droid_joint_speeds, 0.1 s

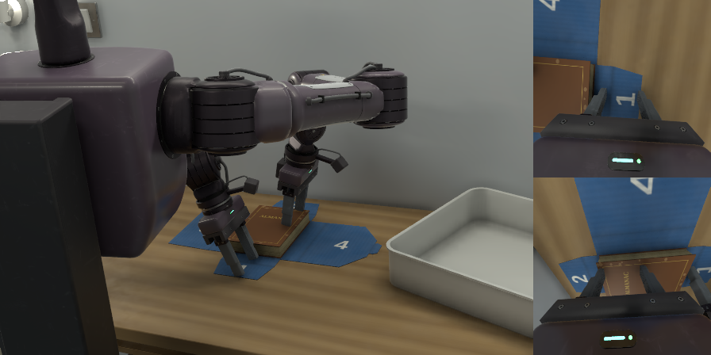R joints 78 42 -91 81 -71 0 47, 541 -188 43, 3 20 -98, -99 16 0, 63. L joints 68 10 -93 92 -63 -16 -114, 370 -126 17, -4 -35 -94, -99 15 -2, 55. Torso joints 757. Base. Camera -987 -602 802, 88 27 -39, 25 -96 -9

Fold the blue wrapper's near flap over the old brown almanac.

[-0.06, 0.11, 0.04, 0.36, 0.00, -0.13, 0.22, 0.41, -0.05, 0.17, -0.03, 0.35, -0.01, -0.14, 0.15, 0.48, -0.001, 0.000, 0.000, 0.00]
